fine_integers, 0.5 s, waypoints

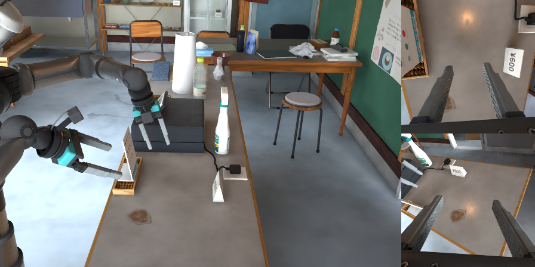R 392 -123 290, 65 53 -55, 40 -85 -34, 80. L 469 224 163, 27 9 -96, 96 7 28, 48. Camera 592 -993 785, 1 90 -43, 100 0 3
39166,-12271,29007,-23783,-3097,-10960,8000,46909,22411,16255,20144,21897,3779,4808

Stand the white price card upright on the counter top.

39204,-12246,29013,-23777,-3098,-10953,8000,62758,19162,9191,17034,19917,1442,5639
